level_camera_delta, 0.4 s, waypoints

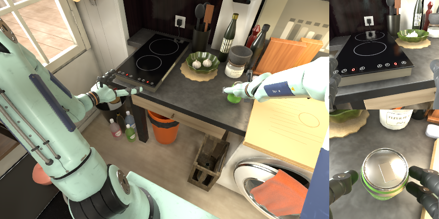R 364 612 605, 9 75 66, 99 0 -13, 85, tips 0 -57 177, 15 51 178, -15 51 178. L -188 555 622, 55 23 80, 82 0 -57, 152, tips 0 92 177, 15 -91 178, -15 -91 178. Camera 1551, 0 78 63, 100 0 0

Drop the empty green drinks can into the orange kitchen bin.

R502504502500500501486t500508500i500492500m500492500 L500501500
